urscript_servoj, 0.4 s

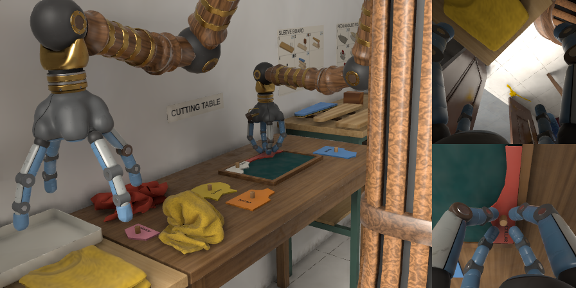R joints 56 21 -47 77 16 -92 33, 622 -462 37, 0 0 -100, 73 -68 0, 32, tips 0 -26 179, 25 0 179, 0 26 178, -26 0 179. L joints -28 50 111 133 -47 -104 -18, 302 515 242, 0 0 -100, 0 -100 0, 195, tips 0 110 179, 110 0 179, 0 -110 179, -110 0 179. Torso joints 524. Base. Camera -351 898 514, 65 -72 -26, -75 -66 -6
servoj([0.9709, 0.3748, -0.8264, 1.3488, 0.2738, -1.6044, 0.5815]) # right
rq_move(213) # right
set_thumb([0.000, -0.026, 0.179]) # right
set_index([0.025, 0.000, 0.179]) # right
set_middle([0.000, 0.026, 0.178]) # right
set_ring([-0.026, 0.000, 0.179]) # right
servoj([-0.4907, 0.8733, 1.9397, 2.3266, -0.8259, -1.8117, -0.3056]) # left
rq_move(0) # left
set_thumb([0.000, 0.110, 0.179]) # left
set_index([0.110, 0.000, 0.179]) # left
set_middle([0.000, -0.110, 0.179]) # left
set_ring([-0.110, 0.000, 0.179]) # left
set_torso([0.524])
set_base([0.000, 0.000, 0.0000])

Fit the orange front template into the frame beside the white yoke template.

servoj([1.0085, 0.3894, -0.8864, 1.3563, 0.3018, -1.6054, 0.6022]) # right
rq_move(214) # right
set_middle([0.000, 0.025, 0.179]) # right
set_base([0.000, 0.000, -0.0001])
